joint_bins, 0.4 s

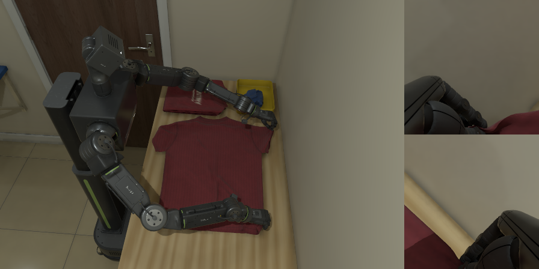R joints 46 34 -51 64 31 -31 28, 700 -263 45, 31 3 -95, 95 10 31, 0, tips 12 31 105, 16 42 105, 4 41 106, -10 38 102, -24 40 92. L joints 63 29 -76 49 35 -14 40, 762 225 90, 45 -8 -89, -88 16 -45, 0, tips 12 -31 105, 20 -39 105, 2 -43 107, -10 -38 102, -23 -40 92. Torso joints 749. Base. Camera 482 -853 1265, -4 65 -76, 100 7 1

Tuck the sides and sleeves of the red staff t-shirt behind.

119 137 137 152 114 120 142 1 128 128 128 128 128 128 128 128 128 128 128 128 128 128 128 117 153 150 183 102 98 144 1 128 128 128 128 128 128 128 128 128 128 128 128 128 128 128 128 128 128 128
